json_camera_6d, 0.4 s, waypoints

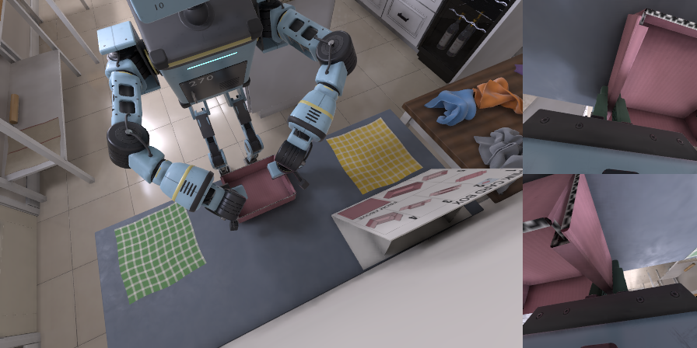R -120 70 864, -17 -7 98, -91 39 -13, 10. L 75 -6 877, -3 22 98, -91 39 -12, 9. Base. Camera 819, -6 -45 -89
{"right": {"position": [-0.120, 0.070, 0.864], "rotation": [0.373, 0.919, 0.128, -0.913, 0.388, -0.128], "gripper": 0.010}, "left": {"position": [0.075, -0.006, 0.877], "rotation": [0.404, 0.895, -0.188, -0.914, 0.388, -0.118], "gripper": 0.009}, "base": [0.000, 0.000, 0.000]}

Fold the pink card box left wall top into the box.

{"right": {"position": [-0.121, 0.068, 0.868], "rotation": [0.384, 0.920, 0.084, -0.912, 0.392, -0.121], "gripper": 0.026}, "left": {"position": [0.074, -0.003, 0.878], "rotation": [0.404, 0.895, -0.189, -0.914, 0.388, -0.117], "gripper": 0.006}, "base": [0.000, 0.000, 0.000]}
